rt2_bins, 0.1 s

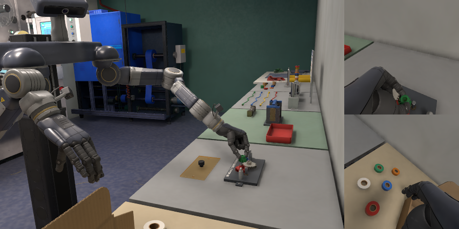R 402 -376 221, 0 0 -100, 100 0 0, 96, tips 15 -12 123, 21 106 124, 4 106 125, -13 107 122, -28 104 102. L 678 191 81, 38 -42 -82, -74 -68 1, 6, tips 15 -31 124, 16 -60 126, 7 -45 62, -10 -42 56, -22 -42 51. Base. Camera 871 -863 493, -40 89 -23, 91 40 -5

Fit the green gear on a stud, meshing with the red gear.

0 128 128 128 128 128 128 0 128 128 128 128 128 128 128 128 128 128 128 128 128 128 128 131 124 126 128 128 127 255 128 128 128 128 128 128 128 128 128 128 128 128 128 128 128 128 128 128
